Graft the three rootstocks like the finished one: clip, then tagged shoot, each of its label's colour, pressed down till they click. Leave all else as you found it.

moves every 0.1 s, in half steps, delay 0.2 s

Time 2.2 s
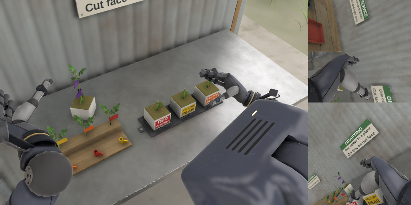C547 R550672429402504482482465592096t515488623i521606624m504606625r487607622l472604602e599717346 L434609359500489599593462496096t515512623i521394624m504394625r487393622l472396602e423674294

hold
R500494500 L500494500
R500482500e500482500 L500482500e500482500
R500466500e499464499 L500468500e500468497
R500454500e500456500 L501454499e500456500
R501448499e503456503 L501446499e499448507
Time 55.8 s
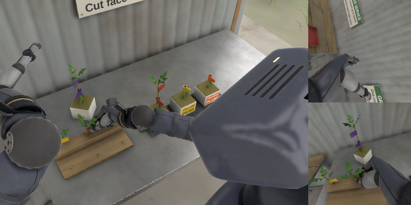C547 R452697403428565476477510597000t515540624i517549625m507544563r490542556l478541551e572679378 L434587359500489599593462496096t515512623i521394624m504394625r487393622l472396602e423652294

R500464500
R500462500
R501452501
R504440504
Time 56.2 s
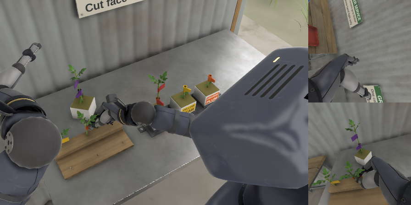C547 R453691403428565476478510597000t515540624i517549625m507544563r490542556l478541551e571677380 L434587359500489599593462496096t515512623i521394624m504394625r487393622l472396602e423652294

R513424513
R520412520e502464537
R529406530499502501500e508460540
R538410536499504501500e512462536
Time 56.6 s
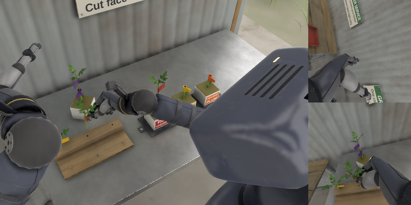C547 R454679404428565476478510597000t515540624i517549625m507544563r490542556l478541551e570674383 L434587359500489599593462496096t515512623i521394624m504394625r487393622l472396602e423652294

R546416539500510500500e515464533
R553422543499514499500
R560428545499518499500
R566434547500520500500
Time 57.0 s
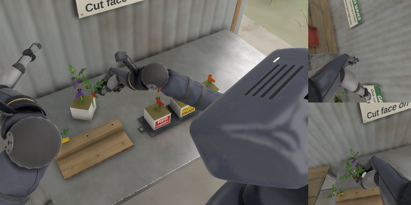C547 R462660412426564479482510598000t515540624i517549625m507544563r490542556l478541551e573666391 L434587359500489599593462496096t515512623i521394624m504394625r487393622l472396602e423652294

R572444548500522500500
R576452549500524497500
R581460549499524499500e542476515
R586468548499526499500e551480512
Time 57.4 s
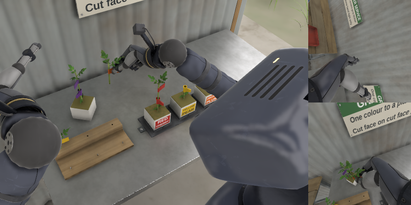C547 R478644424424565492499511599000t515540624i517549625m507544563r490542556l478541551e581659397 L434587359500489599593462496096t515512623i521394624m504394625r487393622l472396602e423652294

R589476545499528499500e551486506
R591484542499528499500e552490502
R593492541500526497500e559494498
R594500539500526497500t506531484i506470483m500501499r500501500l500501500e562496492
